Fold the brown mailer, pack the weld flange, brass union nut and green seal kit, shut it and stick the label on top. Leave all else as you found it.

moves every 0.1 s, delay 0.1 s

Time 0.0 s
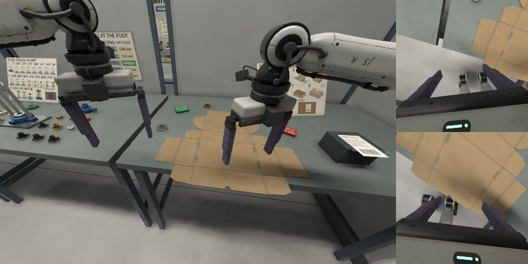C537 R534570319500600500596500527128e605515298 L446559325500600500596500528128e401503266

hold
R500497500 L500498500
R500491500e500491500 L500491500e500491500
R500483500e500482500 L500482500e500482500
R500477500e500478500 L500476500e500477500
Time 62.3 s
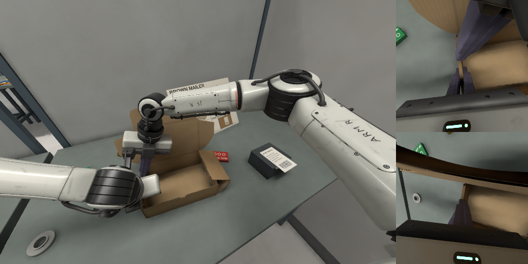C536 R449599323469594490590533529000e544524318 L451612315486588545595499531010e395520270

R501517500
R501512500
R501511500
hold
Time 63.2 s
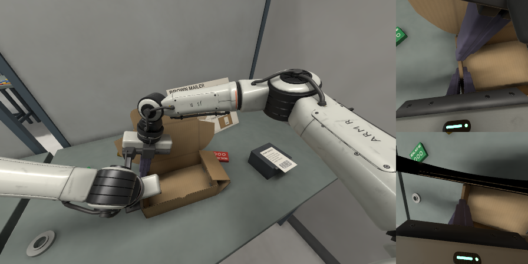C536 R450599322469595490590532530000e544524318 L452612315486588545595500531010e395520270

hold
L500499500
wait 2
R501517500
hold
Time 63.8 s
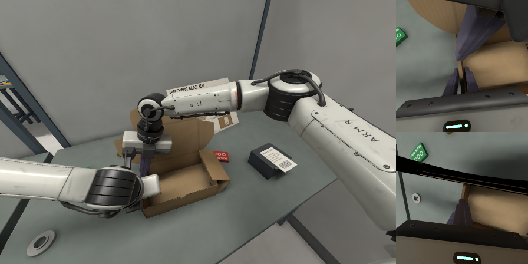C536 R449599322469595490590533530000e544524318 L452611315486588545595499531021e395519270

hold
hold
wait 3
L499502502
hold
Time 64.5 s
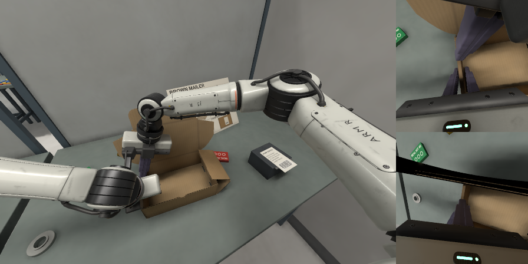C536 R449599322469595490590533530000e543524318 L452611315486588545595500531021e395519270

hold
L500502501
hold
R502516500
R503507500 L499501501
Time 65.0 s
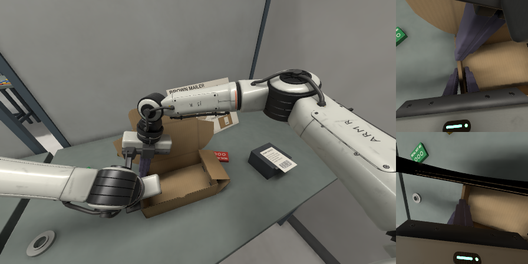C536 R449599322469595490590533530000e543524318 L452612315486588545595500531021e395520270

R505495500500500498540
R510476498500500500540
R518461498501501502540e525476497
R533471503501501505540
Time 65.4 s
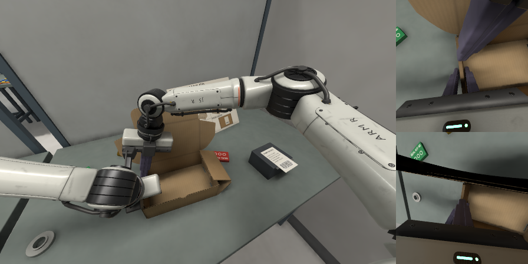C537 R452594321470595490590532529000e546522317 L452612315486588545595499531021e396519269

R545489510500501508540
R551498515499502509540
R552500514499502509540
R552501513500501509540e564515485
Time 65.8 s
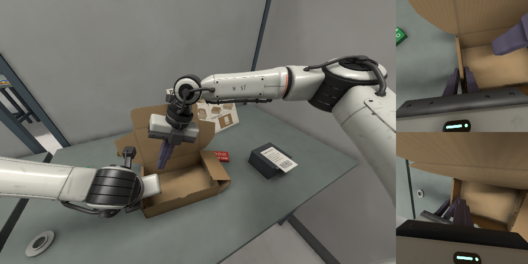C537 R469586325460591492587541527000e570520316 L452611315486588545595499531021e395519269

R552501514500501509540e561515479
R552501515500501508500e556518475
R552501514500501508500e551519471
R552502514500502509500e547518467
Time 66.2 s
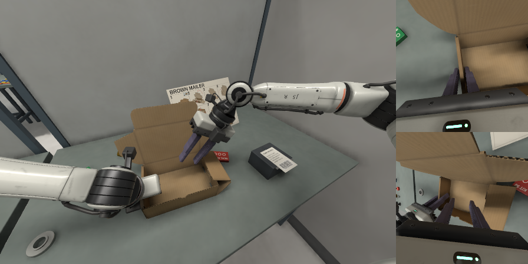C537 R492587331447585493581553526046e597527307 L452612315486588545595499531021e395519269

R551503514499502509500
R549509515499502510500
R545517514499502511500
R530523509499501508500
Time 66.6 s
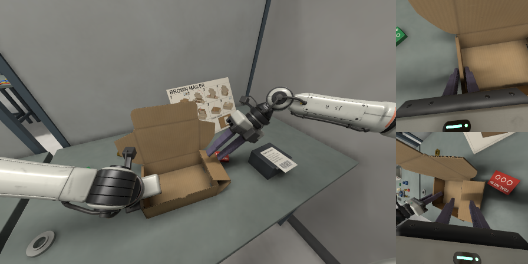C537 R512587336437577495574563524046e616535292 L452612315486588545595499531021e395519269

R513524505499501504500
R503516502
R501506501500500500500
hold
